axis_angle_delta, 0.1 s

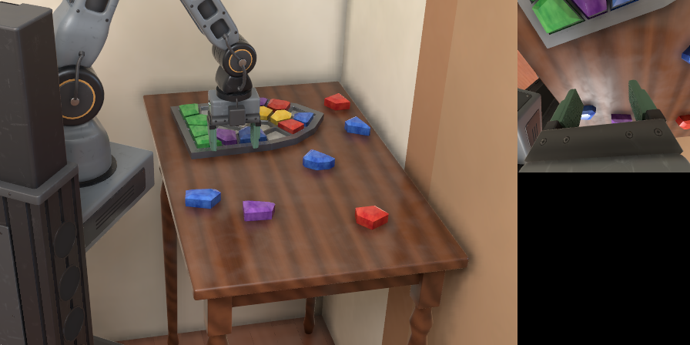R 286 -229 858, 1 0 -100, 53 -85 1, 73. Base. Camera -1126 -833 1680, 81 31 -50, 38 -93 3

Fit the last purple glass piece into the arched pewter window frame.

position: -4.9 -4.6 -0.3; rotation: -0.01 0.32 -0.95 2.1
base: 0.0 0.0 0.0
